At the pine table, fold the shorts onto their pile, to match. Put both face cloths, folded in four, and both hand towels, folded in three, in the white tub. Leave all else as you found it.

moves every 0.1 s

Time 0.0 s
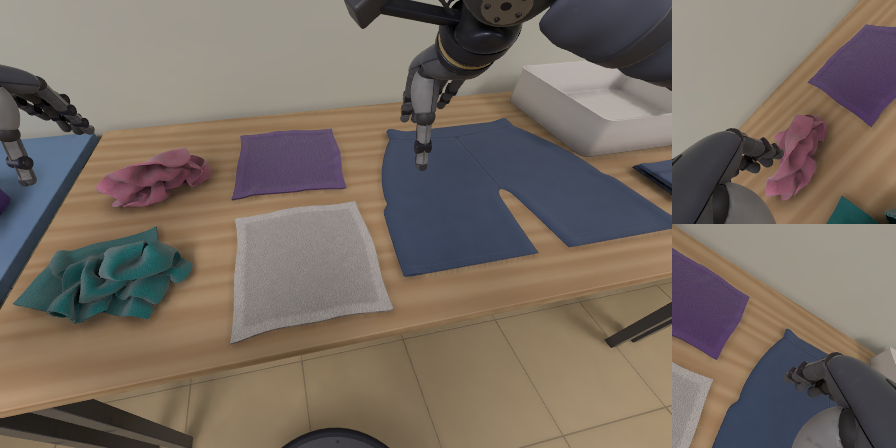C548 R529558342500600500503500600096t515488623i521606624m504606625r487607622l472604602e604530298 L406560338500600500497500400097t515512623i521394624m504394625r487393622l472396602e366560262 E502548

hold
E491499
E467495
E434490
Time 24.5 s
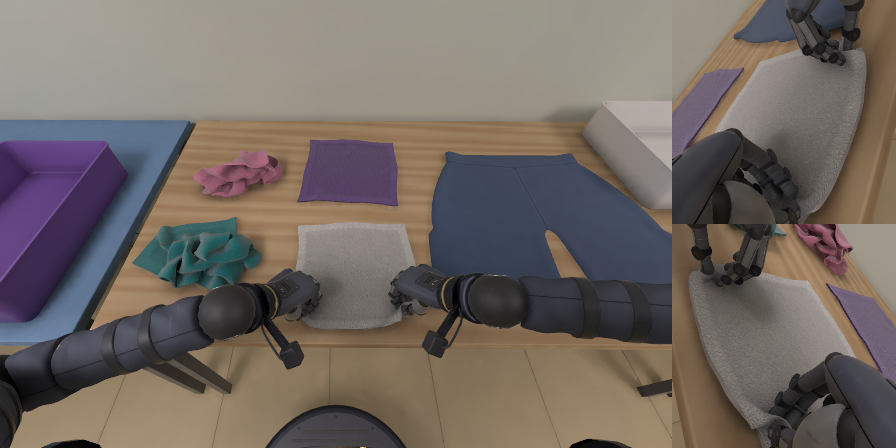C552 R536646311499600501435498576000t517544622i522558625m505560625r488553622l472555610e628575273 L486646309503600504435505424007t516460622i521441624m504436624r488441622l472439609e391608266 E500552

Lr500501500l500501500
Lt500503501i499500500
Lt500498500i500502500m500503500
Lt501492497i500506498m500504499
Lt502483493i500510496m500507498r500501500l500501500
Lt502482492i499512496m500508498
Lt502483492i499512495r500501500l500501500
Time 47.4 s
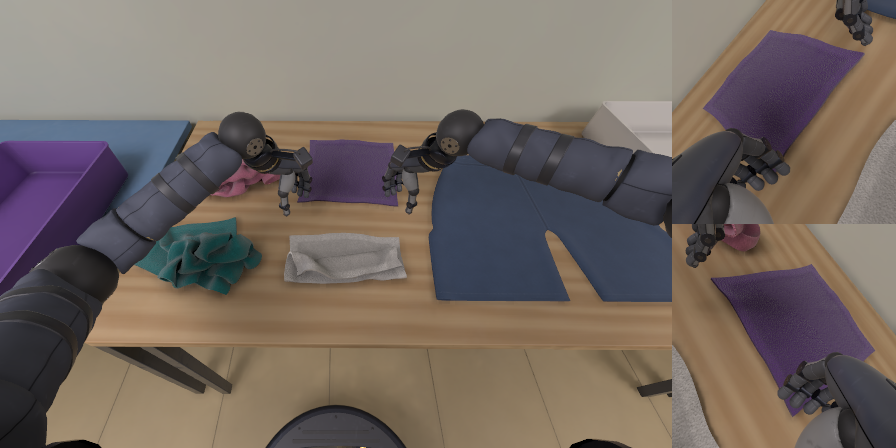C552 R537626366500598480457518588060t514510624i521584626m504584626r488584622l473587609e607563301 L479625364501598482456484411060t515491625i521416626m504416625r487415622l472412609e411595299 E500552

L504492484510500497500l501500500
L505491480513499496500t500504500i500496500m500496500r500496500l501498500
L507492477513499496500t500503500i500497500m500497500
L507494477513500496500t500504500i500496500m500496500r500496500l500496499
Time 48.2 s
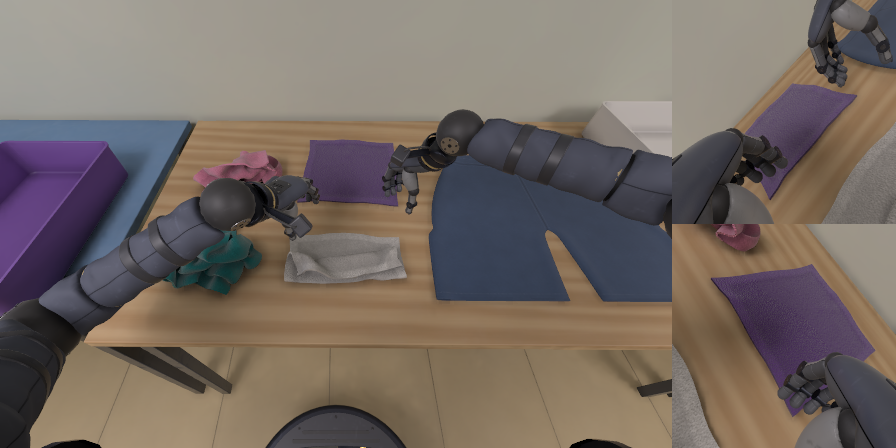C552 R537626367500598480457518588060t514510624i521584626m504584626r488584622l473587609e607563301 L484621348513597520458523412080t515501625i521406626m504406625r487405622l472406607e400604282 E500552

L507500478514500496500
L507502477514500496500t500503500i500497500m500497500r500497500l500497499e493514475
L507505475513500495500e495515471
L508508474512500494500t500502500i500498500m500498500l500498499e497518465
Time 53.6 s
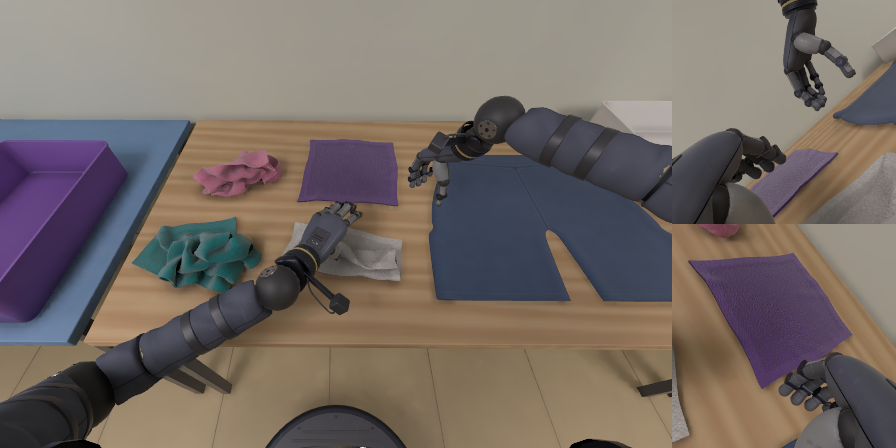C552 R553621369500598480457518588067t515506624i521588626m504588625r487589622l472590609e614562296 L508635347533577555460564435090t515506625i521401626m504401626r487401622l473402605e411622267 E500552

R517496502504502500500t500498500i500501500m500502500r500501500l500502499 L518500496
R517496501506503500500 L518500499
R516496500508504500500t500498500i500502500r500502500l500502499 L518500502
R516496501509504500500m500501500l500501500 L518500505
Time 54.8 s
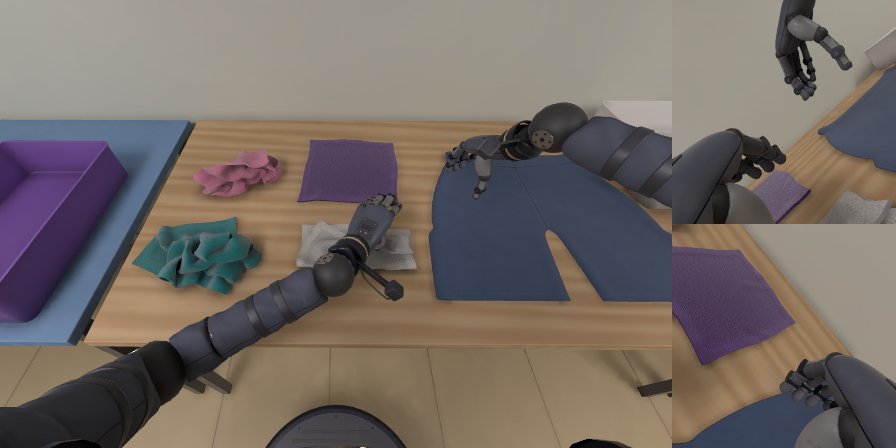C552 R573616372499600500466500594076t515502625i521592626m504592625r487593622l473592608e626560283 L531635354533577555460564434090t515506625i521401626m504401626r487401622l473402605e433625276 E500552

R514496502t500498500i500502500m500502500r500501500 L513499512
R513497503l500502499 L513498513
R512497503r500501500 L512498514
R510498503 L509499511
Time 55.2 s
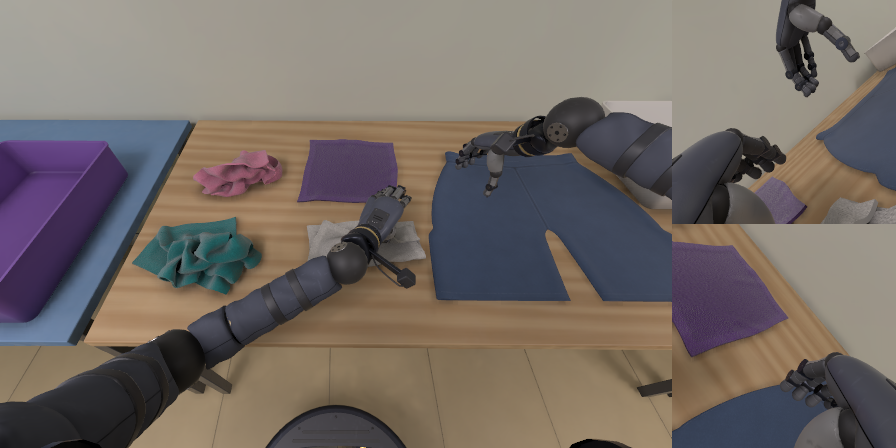C552 R579615374499600500466500594079t515500625i521594626m504594625r487594622l473594607e626559281 L536634359533577555460564435090t515506625i521401626m504401626r487401622l473402605e439623280 E500552

R507499502 L506499508
hold
hold
hold
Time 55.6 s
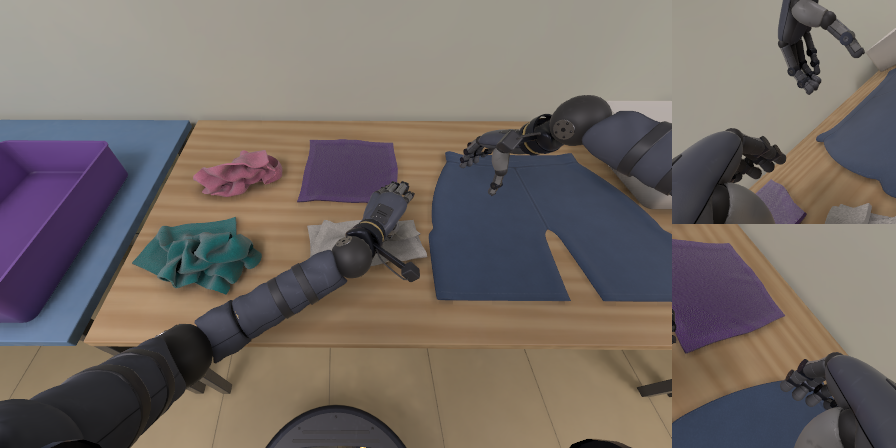C552 R581614374499600500466500594079t515500625i521594626m504594625r487594622l473593608e627559281 L538634362533577555460564435090t515506625i521401626m504401626r487401622l473402605e441622281 E500552

L503502498499499501500
L507503496498498501500
L511504494496497502500
L512503495496497503500
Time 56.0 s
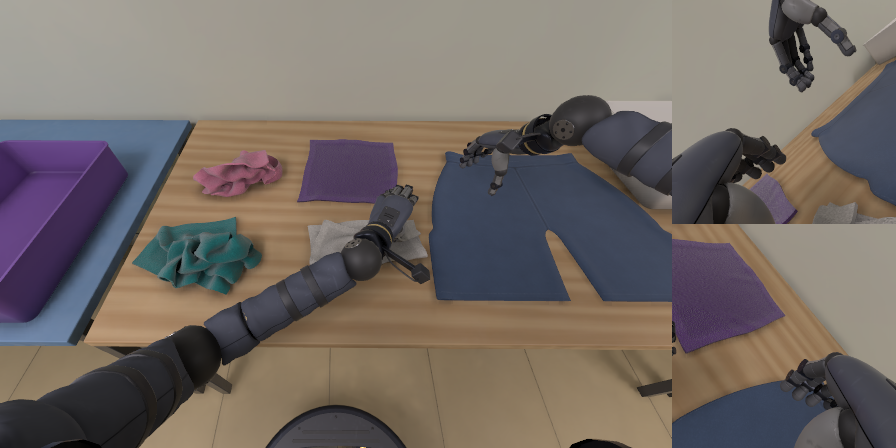C552 R581615374499600500466500594079t515500625i521594626m504594625r487594622l473593608e627559281 L541635360530580552461560431090t515506625i521401626m504401626r487401622l473402605e445623281 E500552

L515500497497498502500
L516499500e515496505
L514498504e511493509
L511496507e508491512
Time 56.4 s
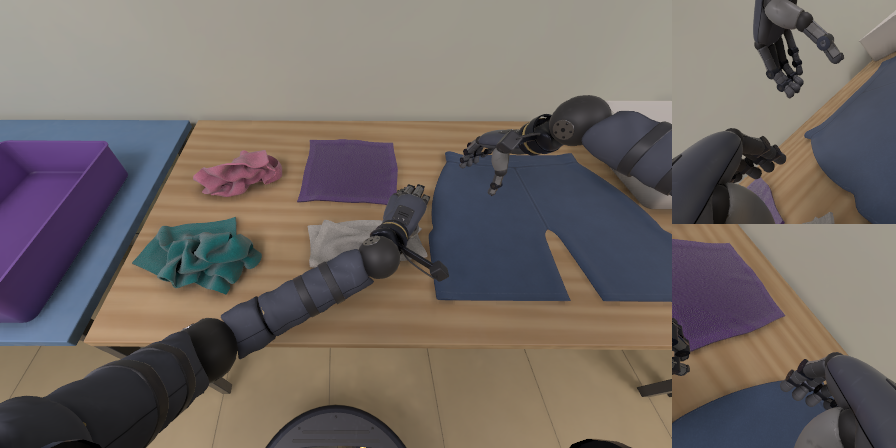C552 R581615374499600500466500594079t515500625i521594626m504594625r487594622l473593608e627559281 L547635360528581551461558429090t515506625i521401626m504401626r487401622l473402605e451621283 E500552

L507492509e503488516
L503490510e499485520
L501489512e497483521
L501491513e500486517
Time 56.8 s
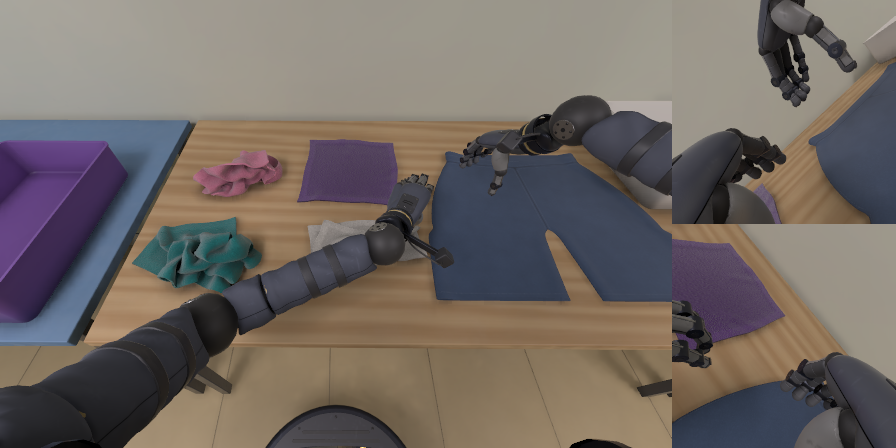C552 R581615374499600500466500594079t515500625i521594626m504594625r487594622l473593608e627559281 L549631365528581551461559429090t515506625i521401626m504401626r487401622l473402605e451615291 E500552

L502495514e501487515
L502498514e501486514
L501500515e501487512
L500501515e502487512
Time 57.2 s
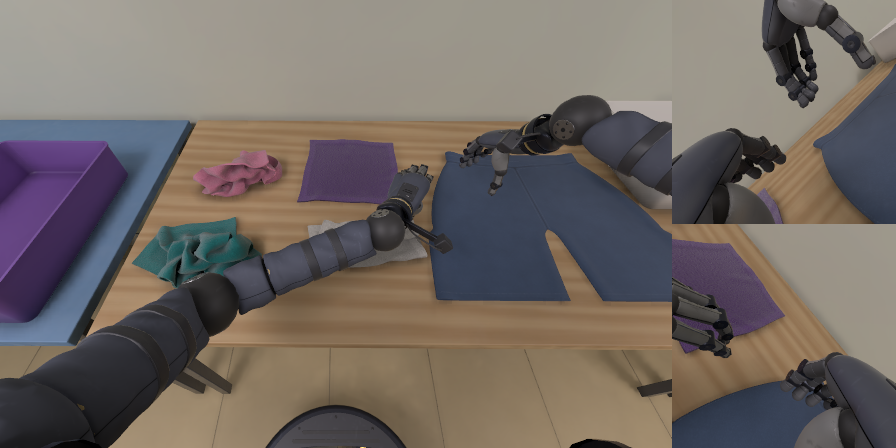C552 R581614374499600500466500594079t515500625i521594626m504594625r487594622l473593608e627559281 L550630372528581551461559429090t515506625i521401626m504401626r487401622l473402605e452609297 E500552

L500501515e501485513
L501500516499500500500e502482514
L501500515497500501500e504479516
L501500515496500503500e505476517
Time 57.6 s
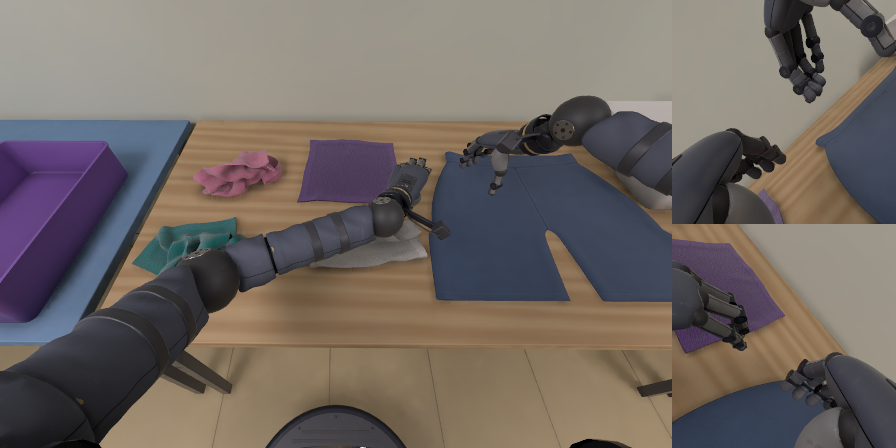C552 R581615374499600500466500594079t515500625i521594626m504594625r487594622l473593608e627559281 L550631378527583549460556427090t515506625i521401626m504401626r487401622l473402605e453602303 E500552

L501500516495500503500e506474517
L501500516495500503500e508474515
R500499500 L500500512495500502500e507479511
L500500508497500502500e505485507
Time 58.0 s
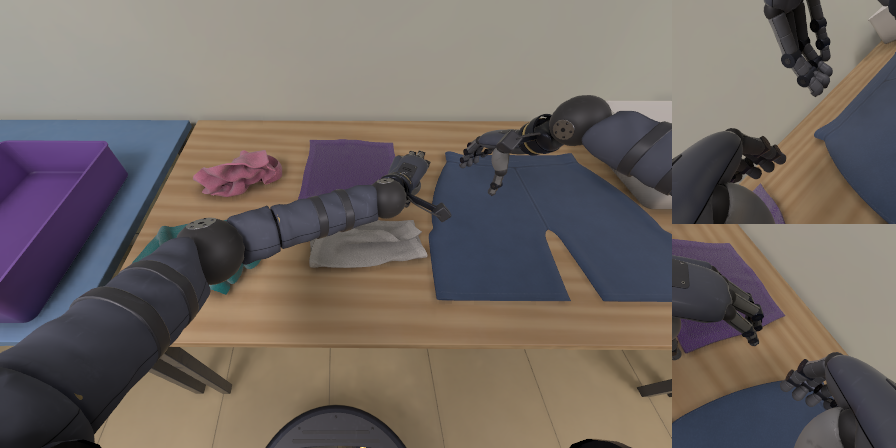C552 R581615374499600500466500594079t515500625i521594626m504594625r487594622l473593608e627559281 L550631384524587544458550424090t515506625i521401626m504401626r487401622l473402605e456591309 E500552

hold
hold
hold
L500500500
R500500499l499502499 L498499500499500500500i500499500
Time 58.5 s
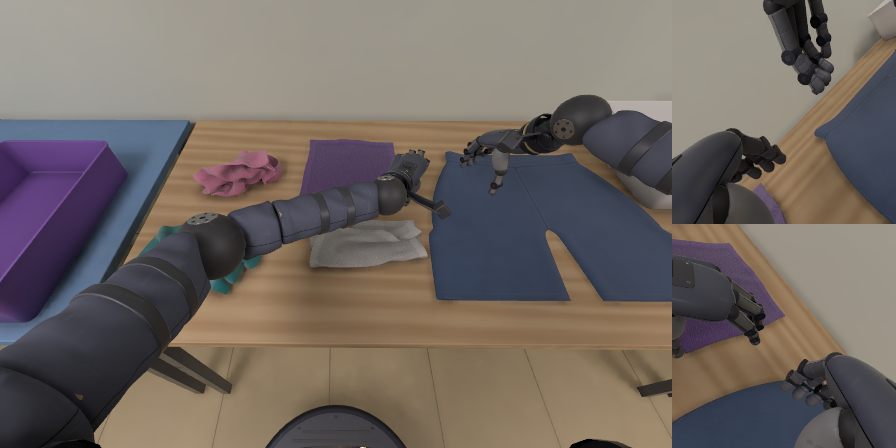C552 R581614374499600500466500594079t515500625i521594626m504594625r487594622l473593608e627559281 L550631385523587543458549424090t515506625i521401626m504401626r487401622l473402605e457589310 E500552

R501500497502500500500t500505501i499498500m500499500 L491495497498500501500t500495501i500502500m500501500
R502500495504500501500t500502500m500498500r500498500l499501500 L481490495496500502500t500498500m500503500r500502500l500501500
R502501491506500502500t500504500m500499500 L470485491494500503500t500495501m500501500
R501501488508500502500t500500499i500498500m500497500r500497500l499500500 L463481489492500504500t500500499i500502500m500502500l500501501e459482508
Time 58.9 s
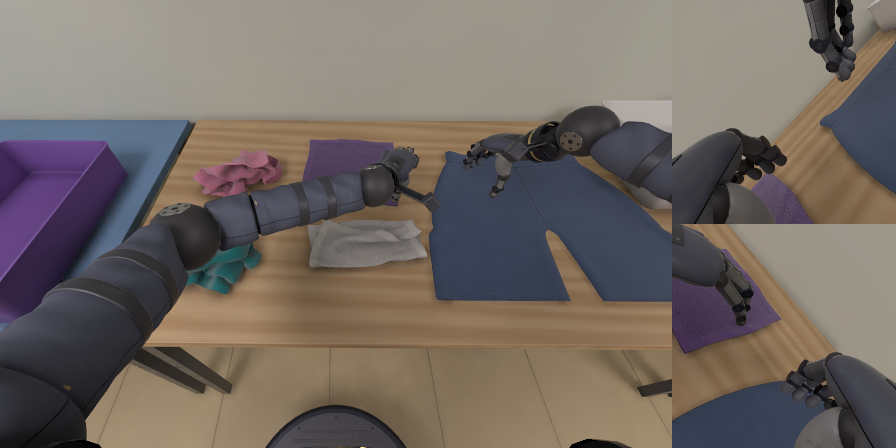C552 R582615372497600507466493594074t515503625i521592626m504592625r487593622l472593608e629560277 L540626382520591537456542420084t515502625i521403626m504402626r487402622l473405607e448587312 E500552

R500501487508500503500t500502500m500498500l500499500 L460482488492500504500t500498500i500501500r500502500e459479507
R499502486508500503500t500509500i500494500m500496500r500497500l500498501 L459484488492500504500t500491501i500505501m500503500r500503500l499500500
R497503485509500503500t500501500i500501500m501500500 L458489487492500505500t500501500i500499500m501500500
R495504485510500503500t500507500i500498500m500498500r500496500l500497501 L457492487492500504500t500494500i500503500m500502500r500503500
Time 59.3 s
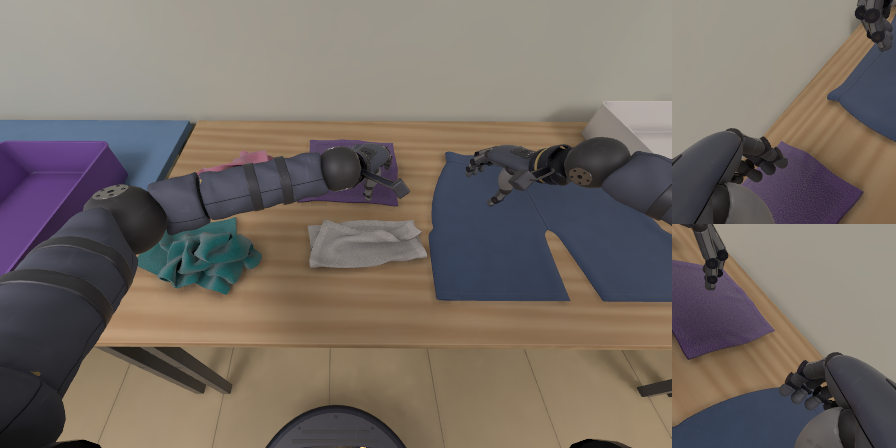C552 R581616366493598520467479592067t515508625i521590626m504590625r487590622l472591608e633560268 L522621376514595526454530416079t515498625i521406626m504404626r487405622l472405607e431579313 E500552

R491505485510500504500t500499500i500498500m500497500 L457494487492500504500t500503499i500500499m500503500
R487507484511500504500t500504500i500498500m500498500r500496500l501497500 L456495486493500504500t500499500m500502500r500502500l500501501e462486493
R482508484511500504500t500499500i500499500m500497500 L456496486494500503500t500490500i500505500m500505500e462485491
R478510484511499504500t500503500i500499500m500499500r500497500l500497500 L456497486494500503500t500501500i500501500m500501500r500502500l500502501
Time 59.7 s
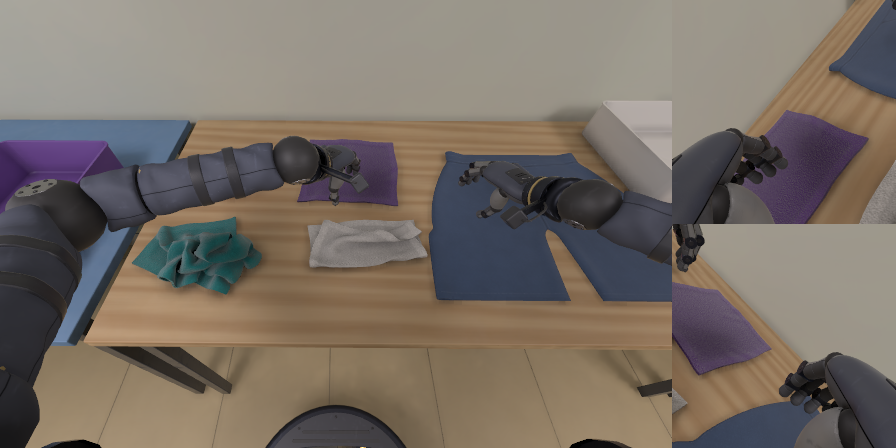C552 R575618361488593534468465588062t515510625i521587626m504587625r487586622l473588609e636563261 L506619370510598518453521414073t515495625i521408625m504407626r487407622l472406608e414574310 E500552

R476511484511500504500t501511499i500494500m500497500 L456497486494500504500t500496500i500504501m500502500
R474512483511500504500t500503500i500497500m500495500r500496500l500496500 L457498486493500504500t500506499i500499500
R472513483511500504500i501496500m500495500 L459499487493500503500t500499500i500502500m500501500
R471515483510500504500t500502500m500499500r500495500l500496500 L459499489494500503500t500493500i500504500m500503500
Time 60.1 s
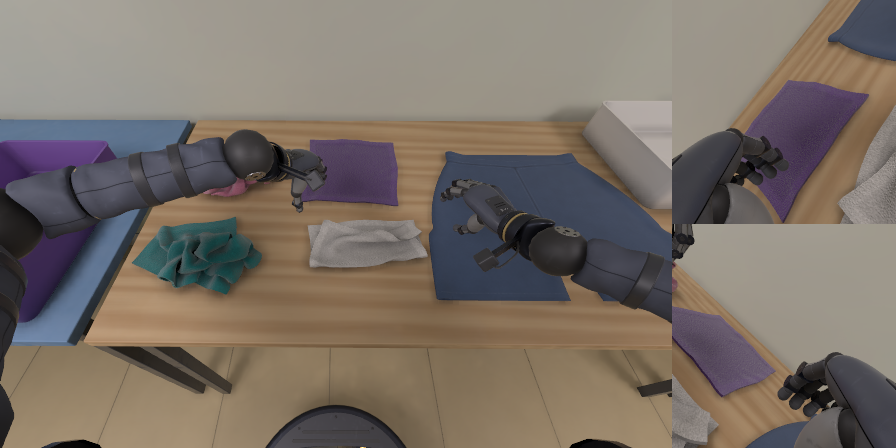C552 R562624353482585550471447580053t515514625i521583626m504582626r487581622l473583609e635572257 L485618363505600508453509412070t515495625i521411626m504409626r487409622l472407608e400570304 E500552

R467517482510500504500t501513498i500494499m500499499e491530499 L460500489494500503500t501487500i500506500m500504500e473488483
R464519483509500503500t500503500i500495500m500495500r500496500l500496500 L462500490494500503500t501491500
R469516486507500502500i500496500 L470500492495500503500t500508499i500496499m500498500
R478512490505500502500i500499500m500499500 L480500495497500502500
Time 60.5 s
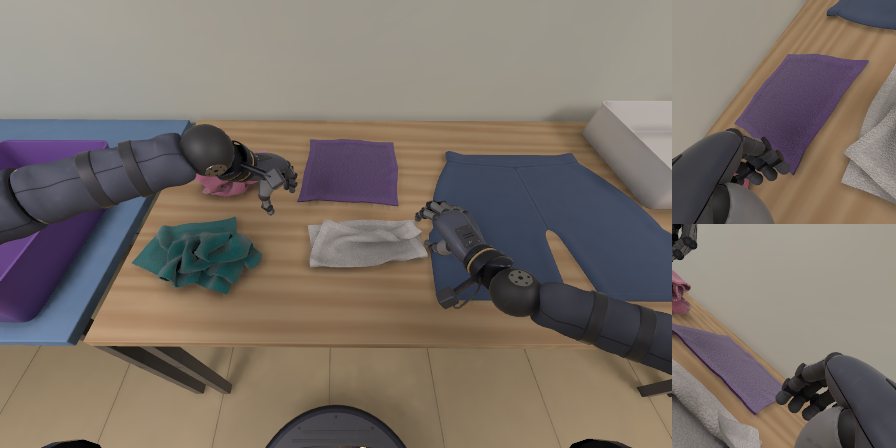C552 R549630347479578559473437573044t515519624i521577625m504578625r487577622l473579609e631586257 L470618359501600501452501412064t515490625i521413625m504411626r487409622l472407608e390566296 E500552

R489506495i500499500m500498500 L490500498498500501500
Rt500499500 Lt500504500
hold
L501500500
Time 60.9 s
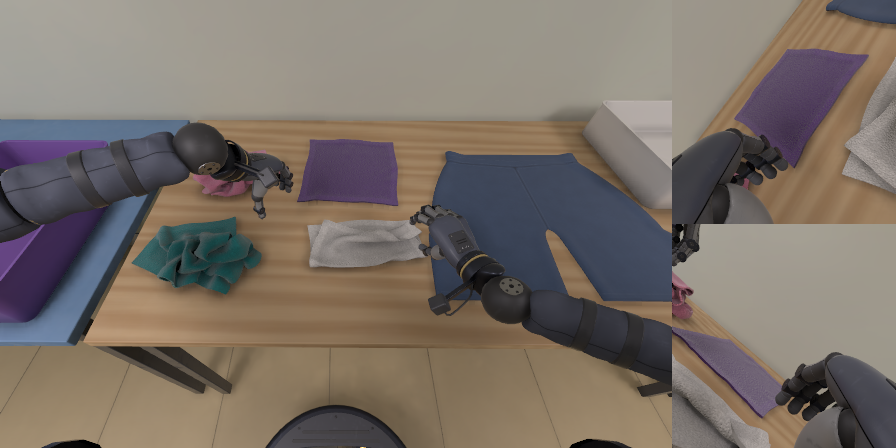C552 R547631346478577560474436572044t515518625i521576625m504576625r487577622l473579609e629589256 L468618359500600499452500412072t515497625i521410625m504410626r487409622l472407608e388565295 E500552

L501500499i500502501r500502500l500502501
R500500500498500499500 L505502495501498500500t500495500i500504501m500501500
R499500499495501498500 L511505490502496499500t500498500i500504500m500503500r500502500l500503501
R499500499492502497500 L517509485503494499500t500496500i500503500m500505500r500504500l500504501
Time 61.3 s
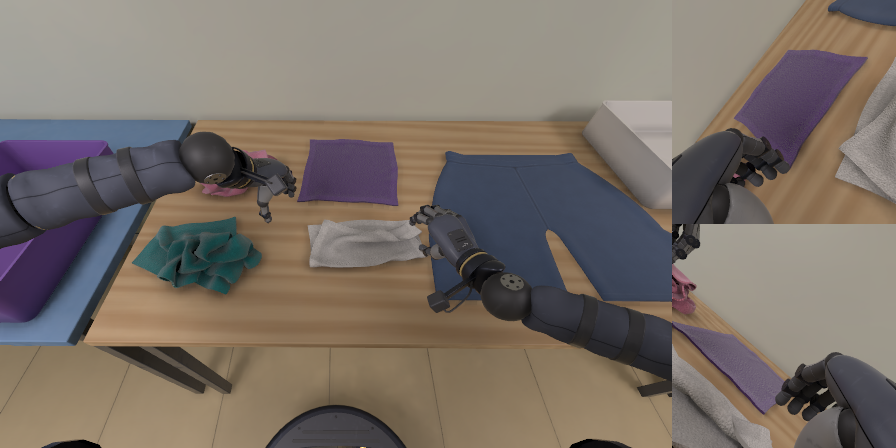C552 R547632346480580556473440576044t515518625i521576625m504576625r487577622l473579609e629588258 L472619356501600501456502410067t515494625i521414626m504412626r487411622l472410609e389566295 E500552

R498500499490503497500 L520511483504493499500t500495500i500501500m500502500r500506500l500505500
R498501499488503496500 L522512482504492499500t500484499i500506500m500504499r500506500l500505500
R498501498488503496500 L522513482504492498500t500496500i500504500m500505500r500505500l500504500
R498501499488503496500 L521514483504492499500t500498500i500504500m500505500r500504500l500503500
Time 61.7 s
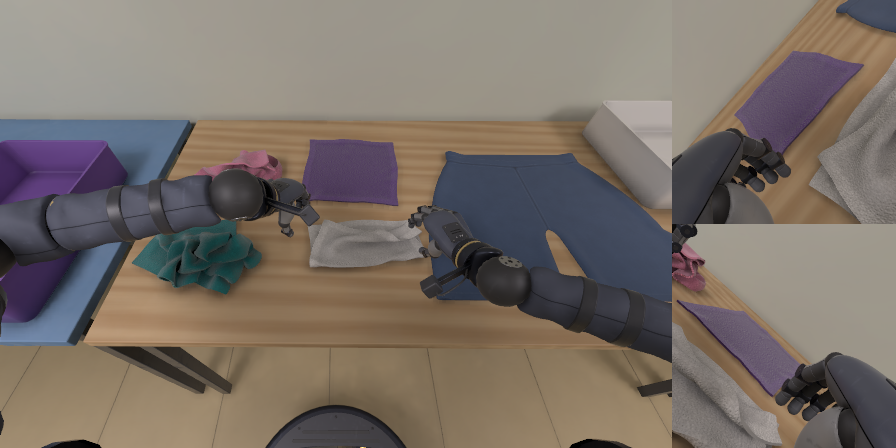C552 R546632345486588545474453585044t515518625i521576625m504576625r487577622l473579609e629585263 L480624350502600507466507406052t515483624i521418626m504416625r487417622l472416609e393573298 E500552

R497502499488503497500 L520514483503492499500t500501500i500503500m500505500r500504500l500503500e518516508
R497503500487504497500 L522514482502491499500t500497500i500502500m499500500e521517509
R498504500486505496500 L522515483501491500500t500491499i500505500m500501500r500502500l500502500e525518510
R497505500486505496500 L521517484501491500500t500499500i500502500m500501500
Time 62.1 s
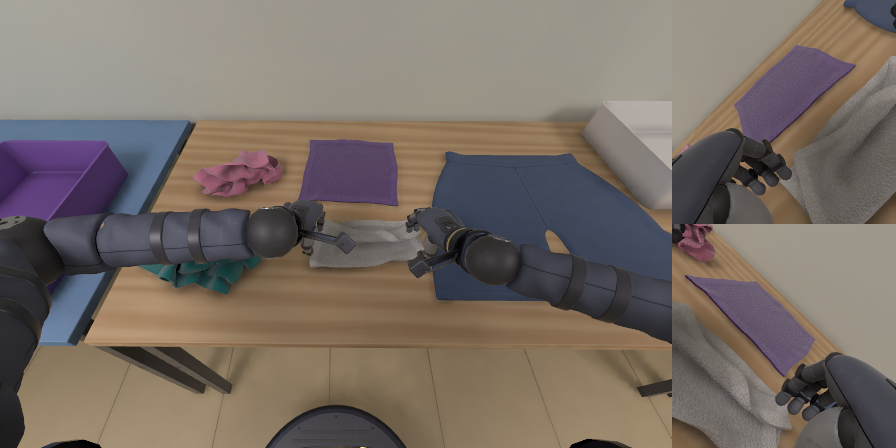C552 R546634344494597525478475594044t515518625i521576625m504576625r487577622l473579609e626584270 L490631341502599511480511403045t515480624i521423626m504419625r487421622l472420609e402581301 E500552

R497507500487505497500 L517519488501491500500t500495499i500504499m500504499
R498512500490503498500 L510522493500494500500t500504500i500500499m500503500
R499517500494502498500 L504524497500497500500i500499500
R500518500497501499500 L500521499500498500500
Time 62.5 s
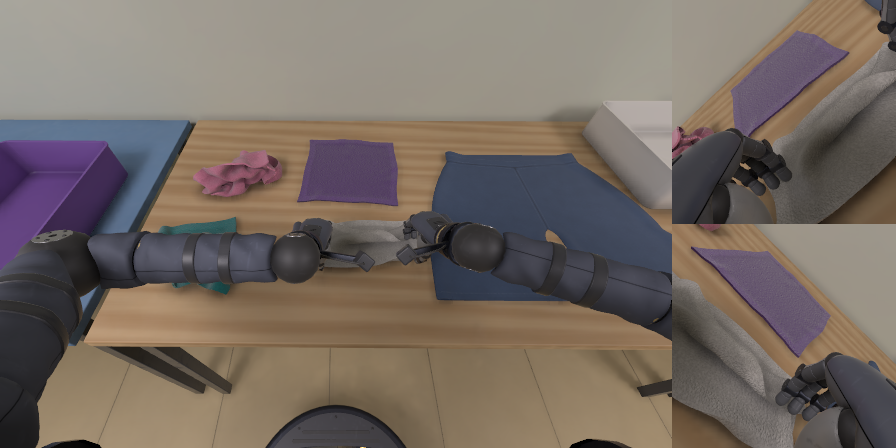C552 R545641343498599512482488598044t515518625i521576625m504576625r487577622l473579609e622586275 L494641339501599511488511401046t515483624i521423625m504423625r487422622l472420609e409589302 E500552

R500516500e498503501 L500516499
R500510500 L500509500
hold
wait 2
R500500500
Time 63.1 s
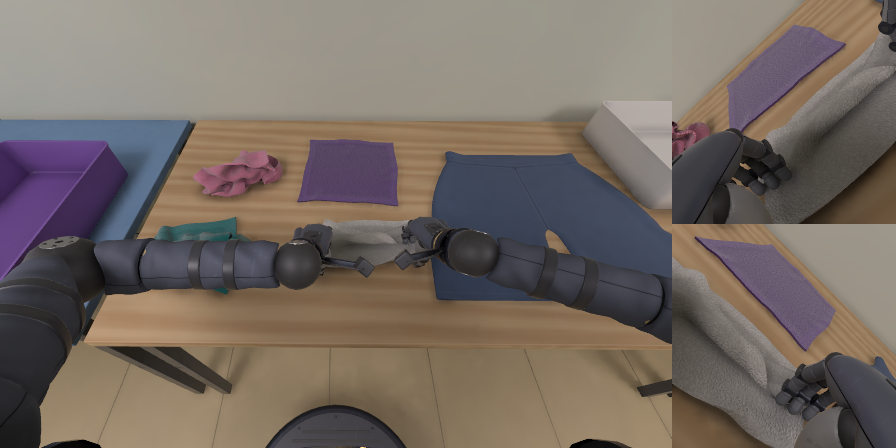C552 R545644343498599512482488598044t515518625i521576625m504576625r487577622l473579609e622587276 L494644339501599511488511401046t515484624i521423625m504423625r487422622l472420609e410591301 E500552

R500502500 L500501500
R500504500
R500504500 L500502500
R500504500
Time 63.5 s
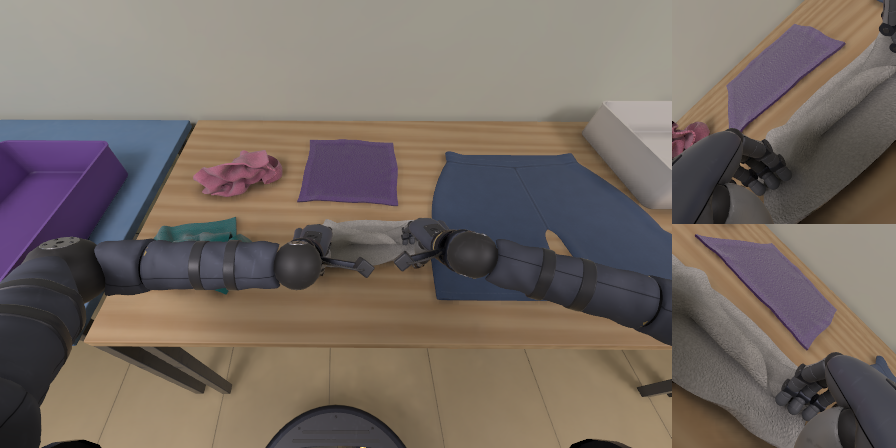C552 R545645344498599512482488598044t515518625i521576625m504576625r487577622l473579609e621587276 L494645339501599511488511401046t515484624i521423625m504423625r487422622l472420609e410591301 E500552

R500504500 L500501500
R500505500m500501500 L500501500
L500502501
R500504500
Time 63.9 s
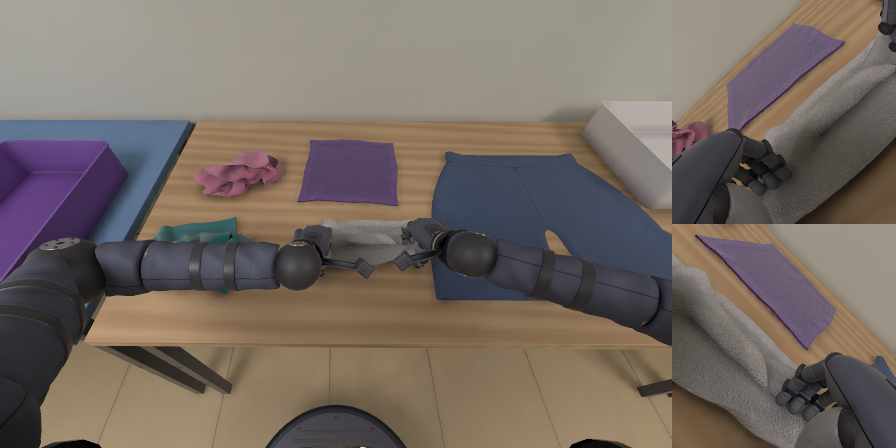C552 R545645344498599512482488598044t515518624i521576625m504576625r487577622l473579609e621588276 L494645339501599511488511401046t515484624i521423625m504423625r487422622l472420609e410592301 E500552

L500502501
hold
hold
Rt500503500i500498500m500499500r500494500l500494500 L500501501t500498500i500501500r500507500l500506500
R500504499501500500500t501508499i500496500m500498500 L500502501501500500500t500493500i500504500m500502500
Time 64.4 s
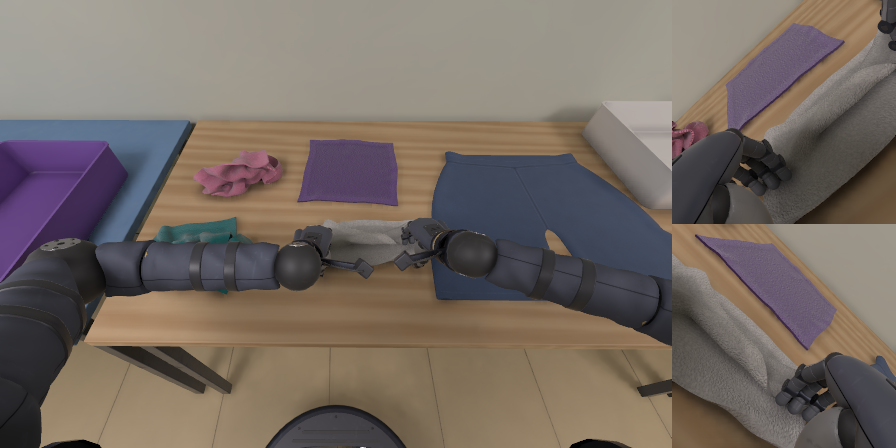C552 R545645344498599512482488598044t515518624i521576625m504576625r487576622l473577609e621588276 L494646339501599511488511401046t515483624i521423625m504423625r487423622l472421609e410592301 E500552

Rt501513498i500493499m500497499 Lt500499500i500501500m500501500
R501504499501500500500t502520496i500490498m500494499r500497500l500498500 L500502500501500500500t500492499i500505499m500503499r500502500l500503500
R501503499t501516496i500491498m500494499r500497500l500497500 L500502500501500500500t501485497i500508498m500505499r500502500
R500502498501500501500t500509498m500494500r500496500l500496500 L500502500501500500500t502476495i500512498m500507499
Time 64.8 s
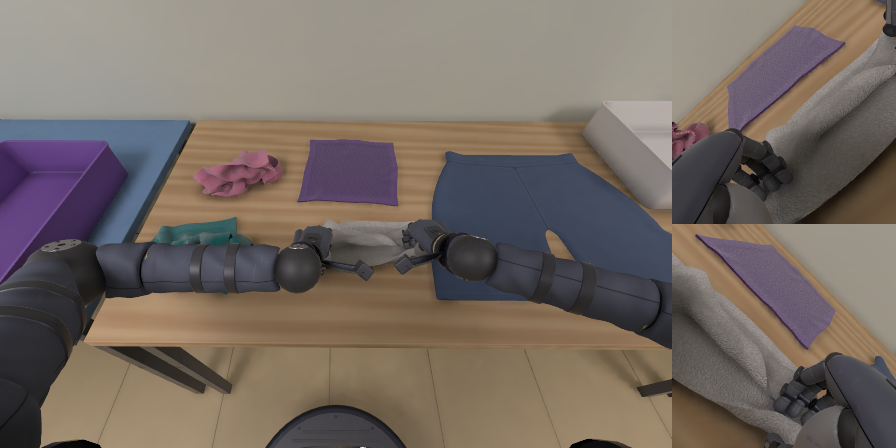C552 R545646343498599514481486597022t516533622i521568624m504572624r487570622l473572609e622588275 L494646339501599513488513402038t515478624i521427625m504425625r487429622l472427609e410592300 E500552

R500502497501500501500t500504499i500494499m500495499r500496500l500496500 L500501500501500500500t502480495i500512498m500507499r500503500l500503500
R501503497501500500500t500501501i500496500m500496500r500496500l500496500 L500501499502500500500t501483495i500512498m500508499r500504500l500504500
R501504498501500500500t500501500i500496500m500496500r500497500l500497500 Lt500492497m500507499r500506500l500506500
R501504498502500500500r500497500l500497500 L499502500501500500500t500498500i500505499m500505500r500506500l500506500
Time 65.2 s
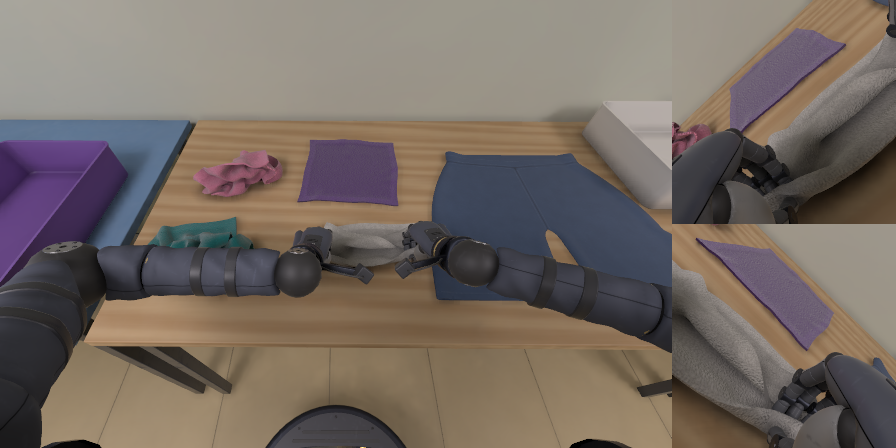C552 R545646343497599516481484597012t517539621i521564624m504567624r487565622l472567609e622589274 L494646339501599515488515402006t517456619i521438624m504434624r487434622l472431609e410593300 E500552

R501504497t500503500i499496500m500496500r500497500l500497500 L499502500502500500500t499500501r500505500l500505500
R502504497501501500500t500502500 L500502500502500500500t499502502i500504500l501504500
R502505497501501500500t500507498i499492498m500495499r500498500l500498500 L500502499502500499500m500502500r500503500
R502505497502500500500i500492498m500495499r500498500l500498500 L500503499502500499500m500502500l500502500
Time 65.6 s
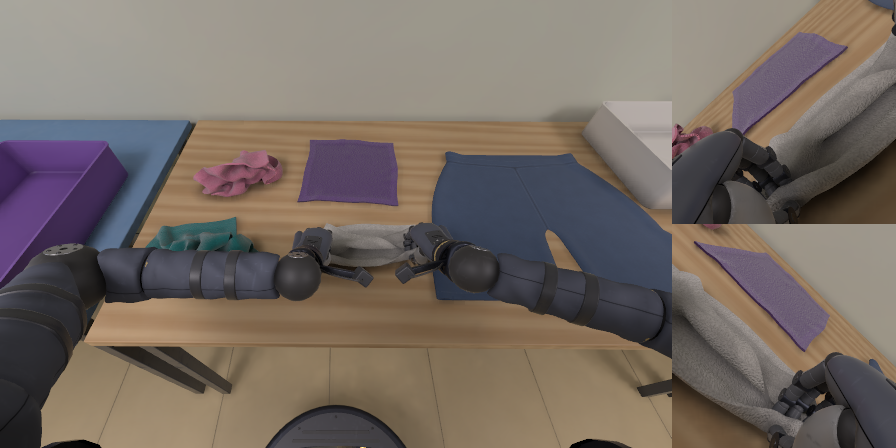C552 R545646342497598519482480596009t517540621i521563625m504566625r487562622l472564609e622589272 L494646339502598518488518402007t516459621i521439624m504437624r487438622l472437609e410594299 E500552

R502505496502500501500t500509497i500491497m500494499r500498500l500498500 L500503499503500500500t500496499i499505499m500503500r500503500l500502500
R502505496502500501500r500498500 L500503499503500500500t500497499l500502500
R501505497502500500500t501514494i500487496m500493498l500499500 L500503499503500500500t501491497i499508498m500505499l500502500
R501505497503500500500r500498500l500498500 L499503499503500500500r500502499
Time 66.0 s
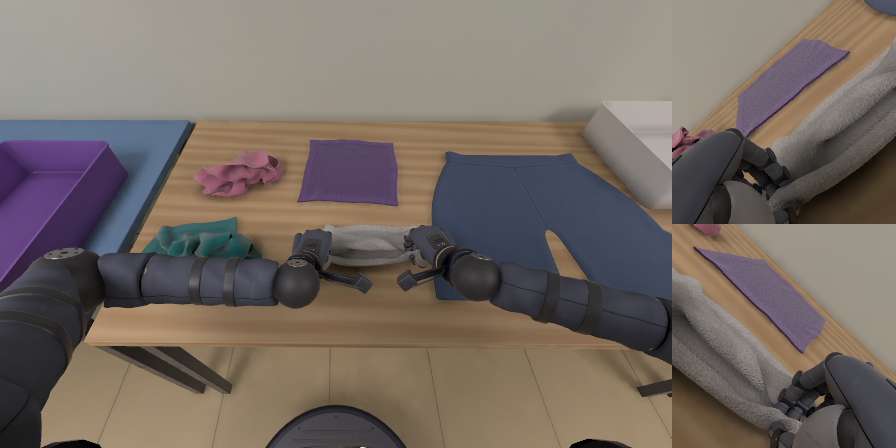C552 R545646342496597524482475595004t517544620i521562624m504563625r487560622l472562609e623590270 L494646339502597524488524404005t516459621i520440624m504438624r487441622l472440609e409595298 E500552

R501505497503500501500t501515493i499486495m500492497 L499503499503500500500t502484493i500512496m500507498l500501500
R502505497t501516493i499486495r500498500 L500503500503500500500t502484493r500502500l500502500
R502505498500501500500i499485495m501492498l500499500 L500503500t502481491i500514495m501508497r500502500
Rt501516492l500499500 Lt502481491
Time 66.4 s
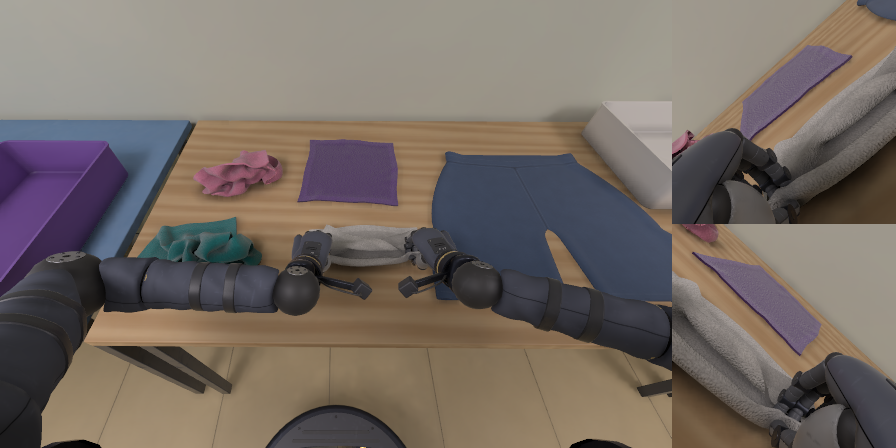C552 R545646341495596528482471594002t517545620i521561625m504561624r487558622l472560609e624591269 L494646339503596528488528405003t516458621i521441625m504439624r487443622l472441609e409596298 E500552

Rt501517492i499484495r500498500l500498500 Lt502480491i499514495
R501506499499500500500i499484494m500492497 L500503500m500508497r500501500l500501500
Ri500483494r500498500 Li499515494m500509497r500502500
Rt501518491i500483494m500492497l500499500 Lt502480490i499516494l500501500
R502505500
Ll500501500
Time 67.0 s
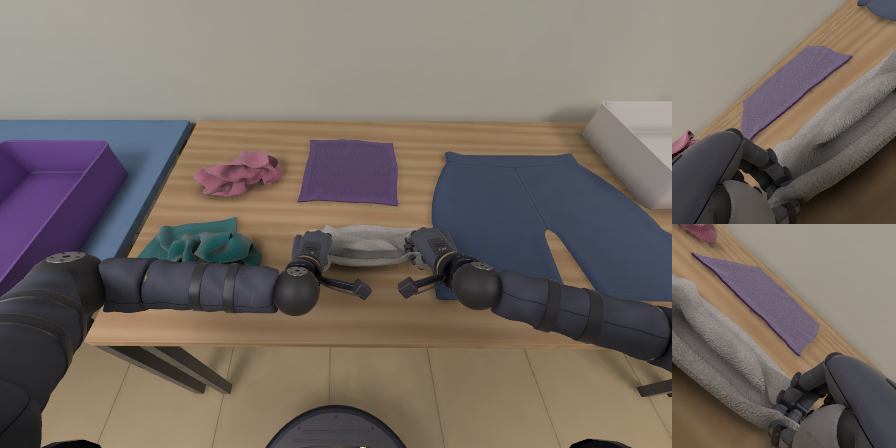C552 R545646341495596529482471594000t518545621i521560625m504560625r487555622l472557609e624591269 L494646339503596528488528405003t517457621i521441625m504440625r487444622l472444609e409596298 E500552

Rm500491497r500499500l501499500 Lm500510497
Rt501519491i499483494
Lt502479490i499516494r500502500
Rr500499500 L500502500
R502500501497501499500t501520490i498482493m501491497r500498500l500499500 L500497502498500500500i499517494l500501500
R502493503495502499500 L499491504496500500500
R501485506494503499500i499482493 L499483507495499500500t502478489m501510496
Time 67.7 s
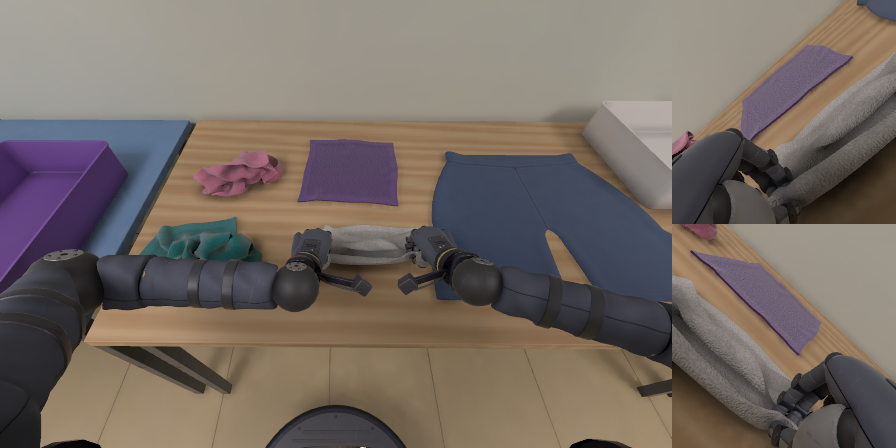C552 R546645341496597526483474595000t517544621i520560625m504558625r487554622l473556609e623590270 L494645339503597526488526404001t517457622i522441625m504441625r487446622l472445609e409595298 E500552

R500478507493503499500l500499500 L500476508494499500500i498517493r500501500
R500474507493502499500 L500474508494500500500l500501500e500482510
R500475508494501499500t501521490 L499475509495500500500m500509496e500482510
R500475509495501499500r500499500 L499475510495500501500e501484509
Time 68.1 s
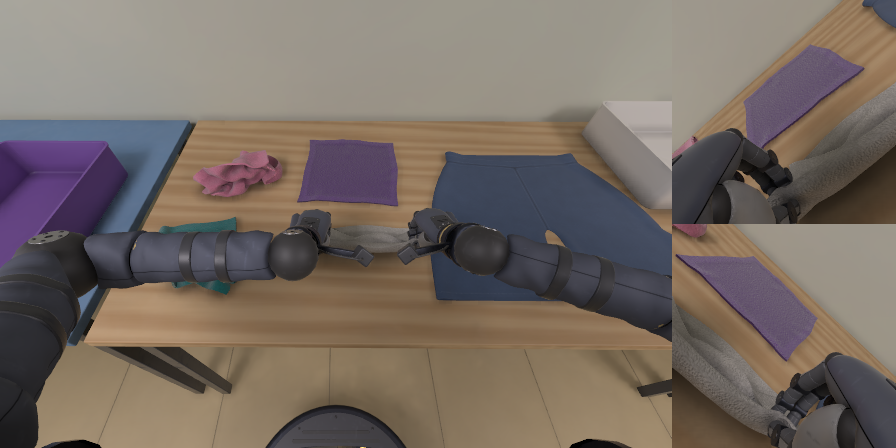C552 R546635344498599516486483598000t518544621i522560625m504558625r487553622l473555609e623585275 L494634343502598518489518402001t517457622i522441625m504442625r487447622l472445609e409588302 E500552

R500476510496501500500i498482493 L500476511495500501500e502485509
R500476511496501500500m500491496 L500476512496500500500t502477489e502484508
R500477511496501499500t501521489l500499500 L500477512496499500500
R500477512496501499500 L499477513496499501500r500501500
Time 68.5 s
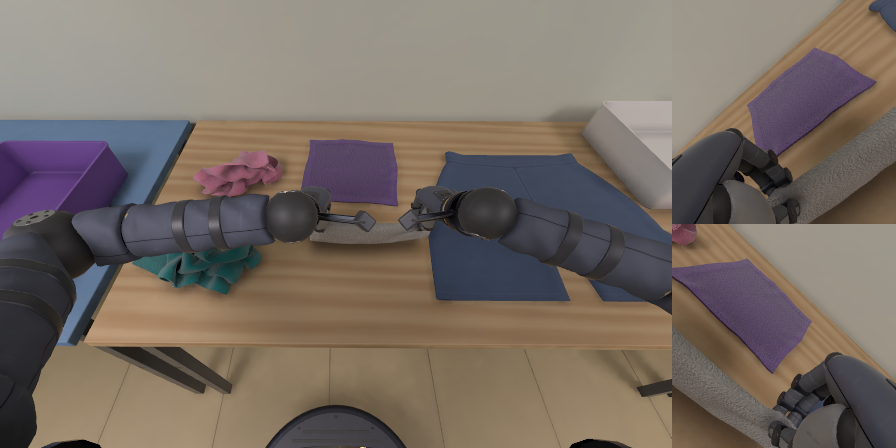C552 R546625348499599510487490599000t517544622i520560626m503558625r487552622l473555609e621581280 L493624347502599511489511401001t517457622i522441625m504442625r487447622l472446609e409582305 E500552

R500477512496501499500i500481493 L499477513496500501500
R501477514496502499500 L499477514496500500500i498518493
R500478514496502500500t502522489 L500477515496499500500
R500478515496501500500r500499500 L500478516496499501500
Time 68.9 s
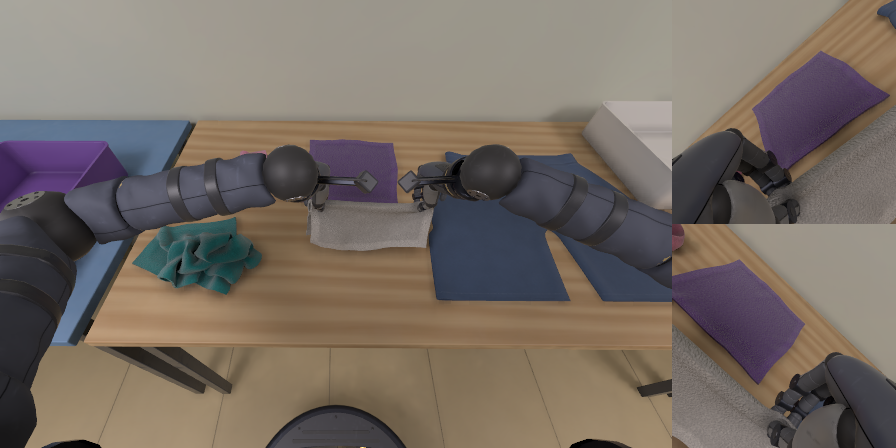C552 R546616353500600505489495599000t518544622i522559626m503557625r487552622l473554609e618577286 L493615352501600505490505401001t517457622i520441625m504442625r487448622l472446609e411576308 E500552

R500479514496501499500e492487515 L500479516496500501500m501509496
R500483512497501499500 L500483513497500500500l500501500
R500488509498500500500 L499489509498500500500
R500494504499500500500 L499495504
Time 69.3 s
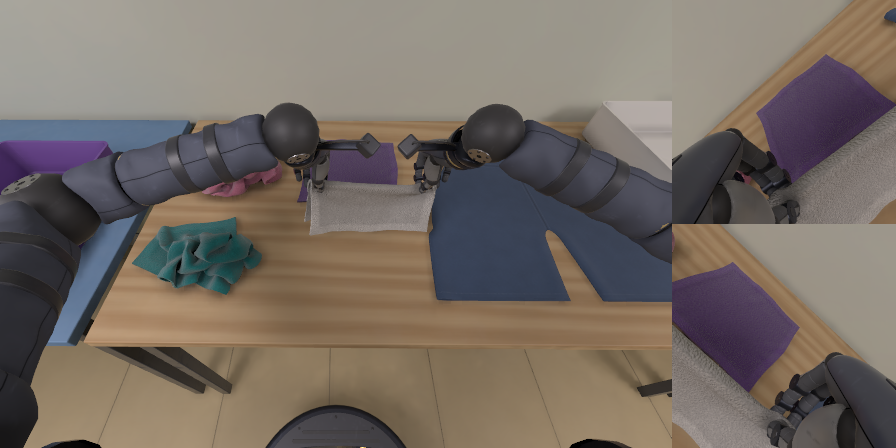C552 R546608359500600499490501599000t518544622i522559626m503557625r487552622l473554609e616573291 L493607359500600500490500400001t516457622i520442625m504442625r487448622l472446609e414571311 E500552

L500498501
hold
hold
hold
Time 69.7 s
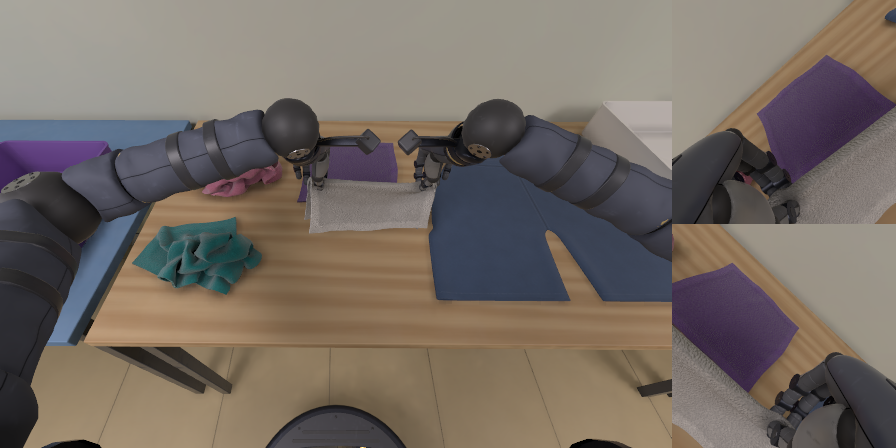C552 R546607359500600499490501600000t518544622i522559626m503557625r487552622l473554609e615573292 L493606359500600500490500401001t516457622i520442625m504442625r487448622l472447609e414571311 E500552

hold
hold
hold
hold
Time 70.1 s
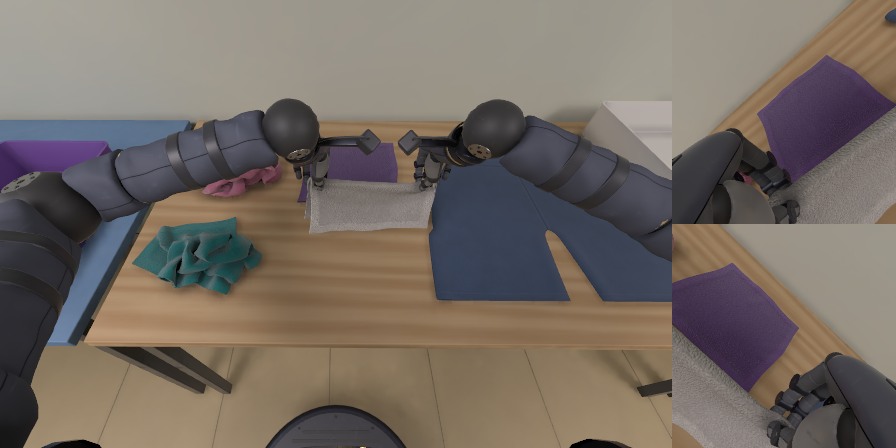C552 R546607359500600499490501600000t518544622i522559626m503557625r487552622l473554609e615573292 L493607359500600500490500401001t516457622i520442625m504442625r487448622l472447609e414571311 E500552

hold
hold
hold
hold
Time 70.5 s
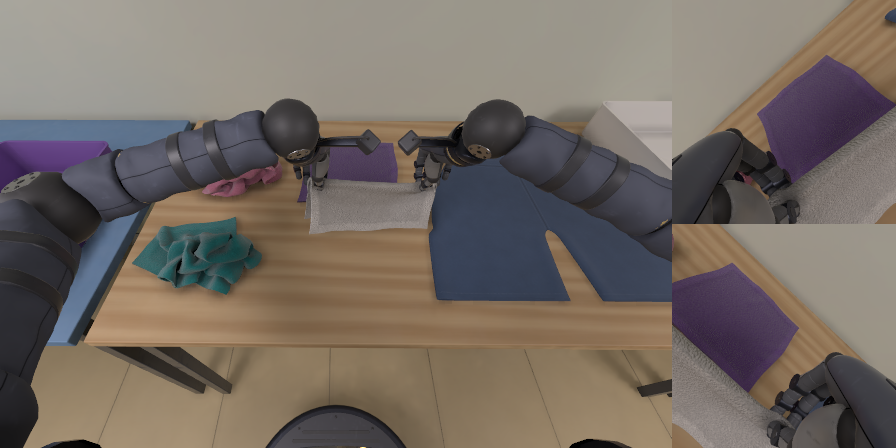C552 R546607359500600499490501600000t518544622i522559626m503557625r487552622l473554609e616573292 L493607359500600500490500401001t516457622i520442625m504442625r487448622l472447609e414571311 E500552

hold
hold
hold
hold
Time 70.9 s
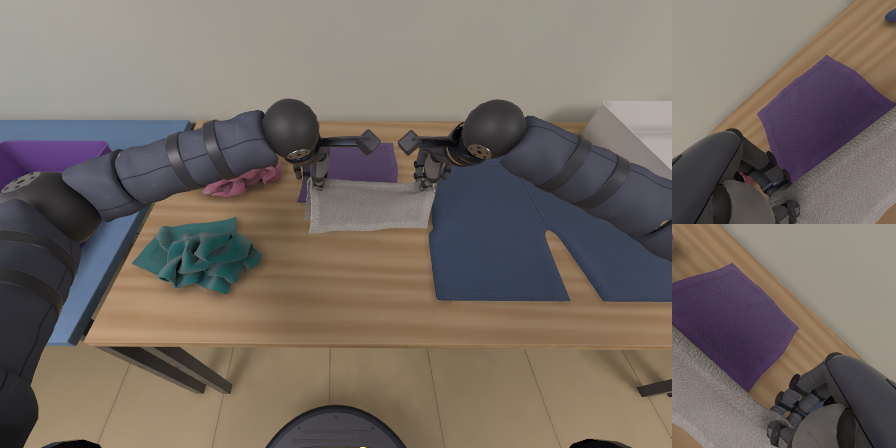C552 R546607359500600499490501600000t518544622i522559626m503557625r487552622l473554609e616573292 L493607359500600500490500401001t516457622i520442625m504442625r487448622l472447609e414571311 E500552

hold
hold
hold
hold
